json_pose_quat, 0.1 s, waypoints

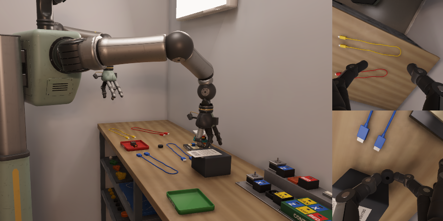R 554 -398 67, 0 0 -100, 99 17 0, 19, tips 0 -19 145, 23 90 139, 0 17 146, -23 90 139. L 501 300 212, 0 0 -100, -1 100 0, 70, tips 0 44 145, 23 -102 129, 0 -43 147, -23 -103 129. Base. Camera -401 -1272 431, 64 75 -16, 76 -64 2
{"right": {"position": [0.554, -0.398, 0.067], "rotation": [0.000, -0.644, -0.765, -0.001], "gripper": 0.019, "thumb": [0.000, -0.019, 0.145], "index": [0.023, 0.090, 0.139], "middle": [0.000, 0.017, 0.146], "ring": [-0.023, 0.090, 0.139]}, "left": {"position": [0.501, 0.300, 0.212], "rotation": [0.000, -0.005, 1.000, 0.000], "gripper": 0.070, "thumb": [0.000, 0.044, 0.145], "index": [0.023, -0.102, 0.129], "middle": [0.000, -0.043, 0.147], "ring": [-0.023, -0.103, 0.129]}, "base": [0.000, 0.000, 0.000]}

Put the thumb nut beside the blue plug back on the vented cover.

{"right": {"position": [0.556, -0.395, 0.134], "rotation": [0.001, -0.611, -0.792, -0.002], "gripper": 0.005, "thumb": [0.000, -0.011, 0.142], "index": [0.023, 0.088, 0.141], "middle": [0.000, 0.002, 0.141], "ring": [-0.023, 0.086, 0.142]}, "left": {"position": [0.502, 0.300, 0.211], "rotation": [0.000, -0.003, 1.000, -0.001]}}
